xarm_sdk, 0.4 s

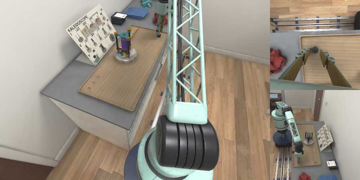R 794 -695 64, 0 0 -100, -35 94 0, 50. Base. Camera 37 166 718, 46 -35 -82, -61 -79 0
arm.set_servo_cartesian([794.5, -694.6, 63.9, 179.8, 0.0, -159.6])
arm.set_gripper_position(242)
base.move(0.0, 0.0, 0.0)

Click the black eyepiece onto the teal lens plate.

arm.set_servo_cartesian([794.0, -695.5, 50.9, 179.9, 0.0, -159.6])
base.move(0.1, -0.1, 0.0)
